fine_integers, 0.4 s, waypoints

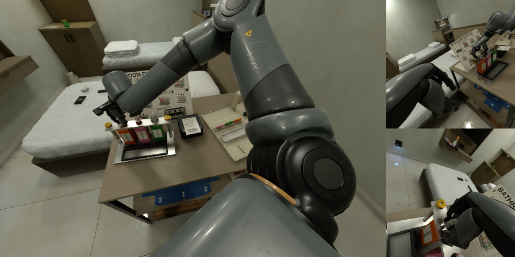R 625 -46 167, 0 0 -100, 96 29 0, 39, tips 17 19 123, 26 75 125, 6 74 125, -13 40 66. L 617 355 304, -16 -30 -94, -68 72 -12, 12, tips 17 -26 124, 25 -67 125, 6 -44 75, -13 -40 66. Base. Head -38 48. Camera 112 -49 565, 53 -41 -74, -62 -79 0
62481,-4629,16713,18665,25259,-66,3874,1678,1915,12334,2603,7451,12504,560,7427,12469,-1311,4020,6629,61663,35467,30449,10294,-26668,3321,1232,1663,-2640,12359,2527,-6654,12524,560,-4389,7467,-1309,-3997,6634,0,0,0,-6624,8373

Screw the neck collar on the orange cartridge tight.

62727,-4675,16662,11579,29175,-110,3884,1682,1980,12336,2574,7435,12505,560,7352,12460,-1321,4022,6651,61679,35561,30375,10296,-26664,3315,1233,1739,-2628,12356,2558,-6572,12522,560,-4342,7486,-1324,-4004,6606,1,1,2,-6618,8373
